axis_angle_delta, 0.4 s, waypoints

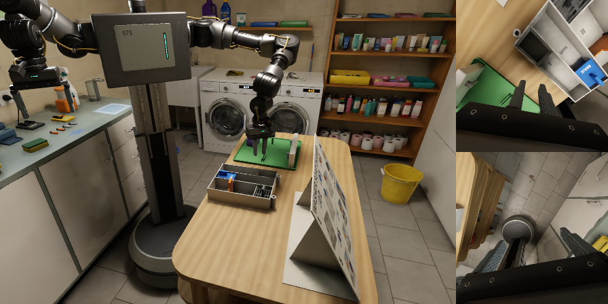R 402 -342 1226, 0 0 -100, 0 -100 0, 110. L 454 352 951, 0 0 -100, -19 -98 0, 27. Base. Camera 1299 -148 1488, -81 34 -48, 40 92 -2

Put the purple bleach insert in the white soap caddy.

right position: 0.0 0.0 0.0; rotation: -0.82 -0.55 -0.13 0.1
left position: -15.6 6.9 0.0; rotation: -0.01 0.00 1.00 27.3; gripper: 3.0
base: 0.0 0.0 0.0
